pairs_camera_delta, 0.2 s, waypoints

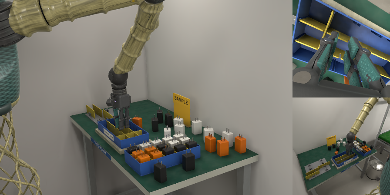R -112 122 1606, 5 95 30, -61 -21 77, 23. Base. Camera 674, -5 -95 -29

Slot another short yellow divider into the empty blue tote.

position x=-17 y=-17 z=+49 rotation rx=-1.0 ry=-15.1 rz=-4.7 grip=+6 | base forward=+0 left=+0 turn_left=+0.0
